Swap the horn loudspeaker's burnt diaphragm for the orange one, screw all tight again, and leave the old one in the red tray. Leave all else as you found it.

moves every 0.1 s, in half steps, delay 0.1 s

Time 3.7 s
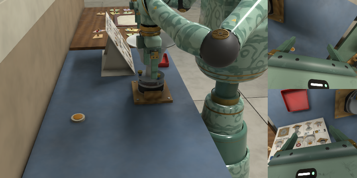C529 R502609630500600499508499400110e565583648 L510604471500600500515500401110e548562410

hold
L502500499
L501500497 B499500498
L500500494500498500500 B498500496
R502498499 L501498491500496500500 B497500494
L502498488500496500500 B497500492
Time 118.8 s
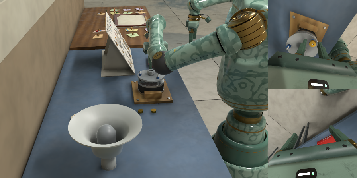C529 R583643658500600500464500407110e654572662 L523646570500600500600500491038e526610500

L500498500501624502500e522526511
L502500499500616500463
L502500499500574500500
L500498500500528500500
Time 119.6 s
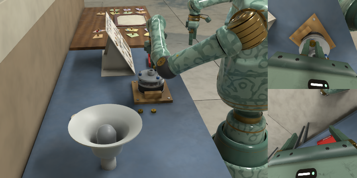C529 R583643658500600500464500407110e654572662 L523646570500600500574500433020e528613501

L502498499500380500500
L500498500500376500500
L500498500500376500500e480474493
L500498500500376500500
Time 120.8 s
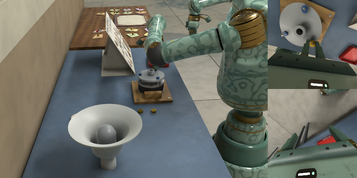C529 R584643658500600500464500407110e654572662 L523646570500600500464500593020e519598498

L497498497497376499500e490474497
L497498497497374499500
L499498496497374499500
L499498496498376501500
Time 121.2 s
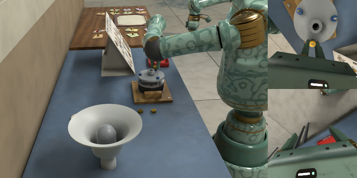C529 R583643658500600500464500407110e654572662 L523646571500600500405500530020e517592497

L499498496500376500500e493474499
L499498496499376498500
L500498496499376498500
L500498496499376498500
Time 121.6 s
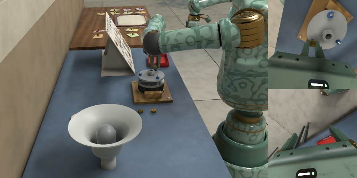C529 R583643658500600500464500407110e654571662 L523646570500600501417500444020e515586497

L500498496499376498500e494474500
L500498496499376498500
L500498496499376498500
L501498497499374498500
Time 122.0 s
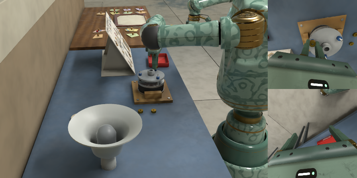C529 R583643658500600500464500407110e654572662 L523646570500600501492501400020e514580498

L501498497499374498500
L501498497497384499500e500474506
L501498497497426499500
hold
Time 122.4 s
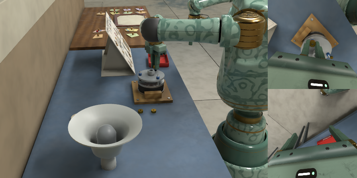C529 R583643658500600500464500407110e654572662 L523646570500600500563500422020e514575499

L502498499500496500500
hold
hold
L502498499500500500519
hold
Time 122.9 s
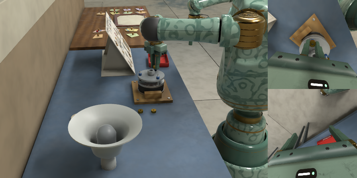C529 R583643658500600500464500407110e654572662 L523646570500600500565500424037e514575499

hold
hold
L499500498500508500500
L500498500500550500500
L500498500500596500500
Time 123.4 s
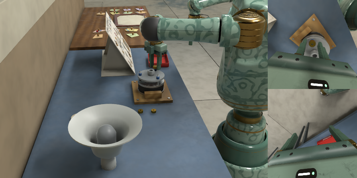C529 R583643658500600500464500407110e654572662 L523646570500600500560500420039e514576499

L500500500500620500500
L499500498500624500500
L501500497501624502500
L502500499501624502500
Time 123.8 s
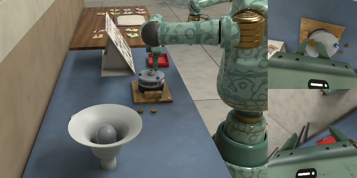C529 R583643658500600500464500407110e654572662 L523646570500600500480500402039e514582498

L502500499500624500500
L500500500500624500500e506534500
L500500500500624500500
L500500500500624500500
